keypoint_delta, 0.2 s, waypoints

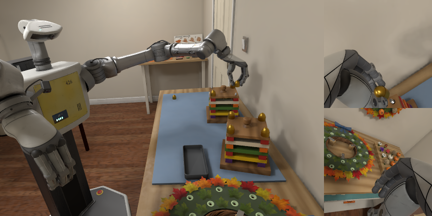R -249 297 352, 0 100 0, 79 0 -61, 30, tips 15 28 134, 25 73 135, 7 74 135, -11 74 132. L 336 339 966, 0 100 -1, -100 0 5, 18, tips 16 -33 134, 26 -68 136, 7 -67 135, -11 -62 132. Base. Camera 558, -3 42 91, 100 8 0

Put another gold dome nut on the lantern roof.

R500500500497500503504500498t500500500i500500500 L499516501515500500485500501t500484495i497512496m500504499r500499500 B500500500
